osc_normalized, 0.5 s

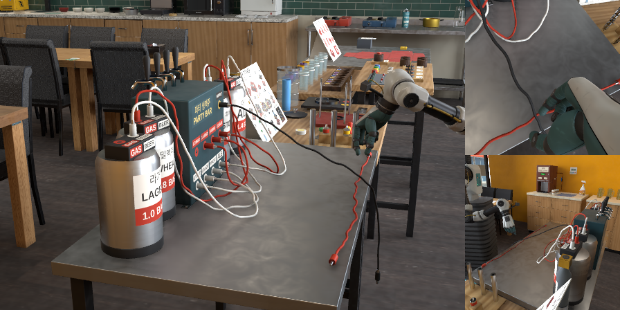R 467 -362 116, 22 34 -91, 29 -92 -27, 15, tips 15 26 124, 15 67 125, 6 44 74, -10 40 66, -22 39 59. Base. Camera 1074 1253 630, -13 -95 -30, -99 13 0

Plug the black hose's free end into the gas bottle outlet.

[-0.025, 0.024, -0.246, 0.241, -0.029, -0.560, 0.70, 0.000, 0.000, 0.000, 0.000, 0.000, 0.000, 0.000, 0.000, 0.000, 0.000, 0.000, 0.000, 0.000, 0.000, 0.000, 0.000, 0.000, 0.000]
